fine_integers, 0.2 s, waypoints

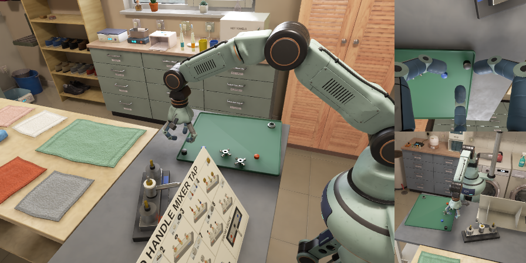R 623 -19 141, 2 0 -100, 92 -39 1, 42, tips 0 -30 133, 25 14 133, -25 14 132. Base. Camera 262 685 738, 32 -75 -59, -93 -36 -5
62303,-1866,14117,26180,17257,248,4217,0,-2956,13276,2487,1437,13258,-2508,1450,13226,0,0,0

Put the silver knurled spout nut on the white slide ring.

59142,-7438,13417,25488,18276,252,4233,0,-2893,13219,2541,1489,13224,-2573,1500,13190,0,4,0
